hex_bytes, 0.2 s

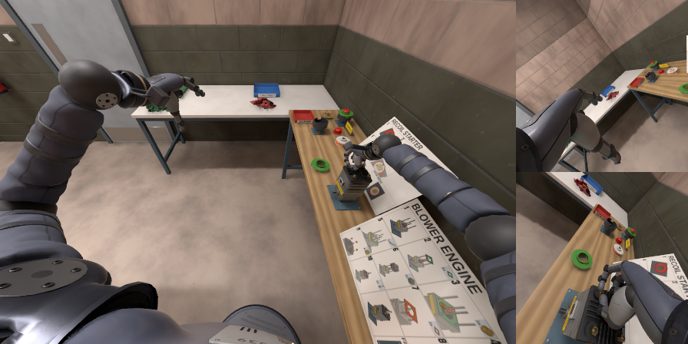R 397 523 529, 0 100 0, 15 0 99, 0, tips 13 36 107, 24 54 109, 6 45 70, -10 41 63, -21 41 56. L -189 230 460, 17 88 44, -32 47 -83, 96, tips 15 13 123, 24 -106 124, 6 -106 126, -10 -40 66, -22 -39 60. Base. Camera 1555, 0 72 69, 100 0 0

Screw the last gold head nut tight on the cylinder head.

800800800800800800FFF800800800800800800800800800800800800800800800800800800800800800000800800800800800800800800800800800800800800800800800800
